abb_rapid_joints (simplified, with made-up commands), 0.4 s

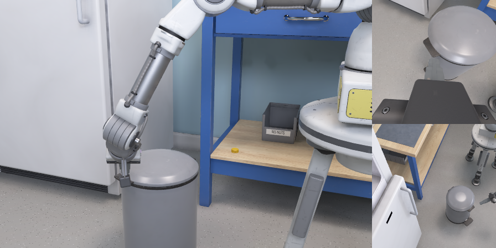R joints -23 83 6 69 106 -56 -32, 600 95 175, 35 -63 -69, -89 -45 -5, 0. Torso joints 44. Camera 117 918 607, 33 -89 -31, -94 -35 0
MoveAbsJ [-22.8,82.9,6.5,68.8,105.9,-55.7,-32.0], v10, fine, tool0;
g_MoveTo 0.0;
Set_torso [43.7];

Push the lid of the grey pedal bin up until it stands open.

MoveAbsJ [-25.6,88.8,5.4,61.4,105.5,-60.7,-35.3], v80, fine, tool0;
g_MoveTo 0.1;
